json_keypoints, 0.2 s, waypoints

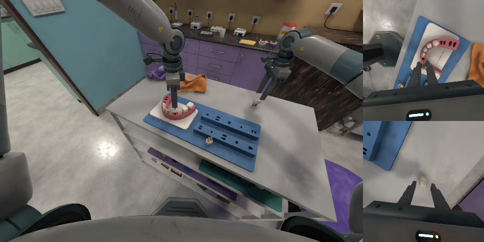R 690 -412 87, -1 0 -100, 100 -3 -1, 50. L 554 53 127, 0 0 -100, 99 11 0, 16. Base. Camera 133 2 511, 63 3 -77, 5 -100 0
{"right": {"points": [691.2, -411.7, 207.2, 655.3, -410.8, 87.5, 725.3, -413.2, 87.0]}, "left": {"points": [554.6, 53.6, 246.5, 572.3, 55.2, 126.5, 536.3, 51.1, 126.6]}, "base": [0.0, 0.0, 0.000]}

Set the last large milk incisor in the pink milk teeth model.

{"right": {"points": [691.2, -410.9, 197.8, 656.3, -410.4, 77.8, 726.3, -411.7, 77.8]}, "left": {"points": [552.5, 55.5, 236.7, 563.3, 55.3, 116.8, 543.1, 53.0, 116.7]}}
